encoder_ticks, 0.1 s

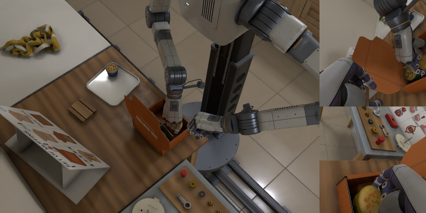R joints 1 12 -61 103 -5 -59 18, 297 87 840, 0 -3 -100, 69 73 -2, 35, tips 15 13 125, 16 80 125, 6 44 66, -10 41 59, -22 41 53. L joints -37 74 -9 130 88 -10 -69, 338 222 1000, 43 -17 -89, -27 91 -31, 10, tips 15 -29 124, 15 -65 125, 6 -44 75, -10 -40 66, -21 -39 60. Torso joints 876. Base. Camera 830 613 2164, -34 -41 -85, -76 65 0
2059,2180,1348,3217,1987,1377,2255,35,15,13,125,16,80,125,6,44,66,-10,41,59,-22,41,53,1627,2895,1944,3529,3044,1932,1268,10,15,-29,124,15,-65,125,6,-44,75,-10,-40,66,-21,-39,60,876,0,0,2048

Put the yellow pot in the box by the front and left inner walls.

2057,2176,1348,3180,1982,1413,2259,20,15,18,124,16,75,125,6,45,66,-10,42,59,-21,41,53,1628,2895,1944,3529,3044,1932,1268,10,15,-30,124,15,-64,125,6,-43,74,-10,-40,65,-21,-39,60,876,0,0,2048
